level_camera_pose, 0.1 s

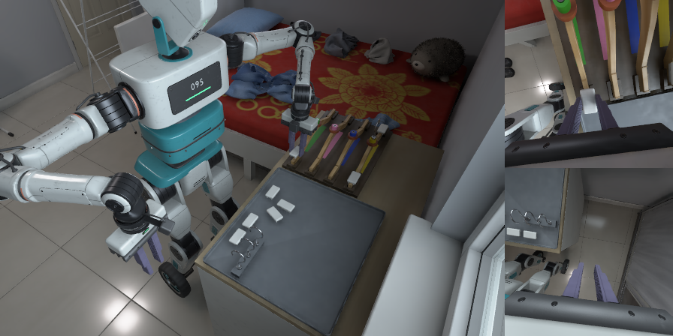R -252 744 430, 0 100 0, -52 0 -85, 26. L 158 908 1012, 0 100 -1, 80 -1 -60, 33. Base. Camera 1772, -1 70 71, 100 2 0
R437686357500600500448500415026 L540727503500600499580499440033 B500500500

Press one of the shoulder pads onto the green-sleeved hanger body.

L540729506500600500584500445023
